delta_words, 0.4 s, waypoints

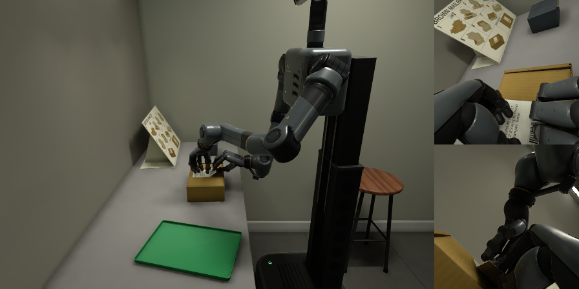R -20 539 1135, -82 56 13, -57 -82 -6, 0, tips 17 36 123, 24 49 124, 6 48 125, -13 48 120. L -73 539 1122, 11 99 -6, 66 -12 -74, 32, tips 17 -23 124, 26 -71 124, 6 -71 125, -15 -71 121. Base. Camera 1462, -1 35 94, 100 2 0

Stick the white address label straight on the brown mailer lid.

R right 0 tipaway 0t501510497i500495498m500496498r500499500 L right 2 down 15 tipaway 0 open 1t500500500i500500500m500499500r500500500 B500500500
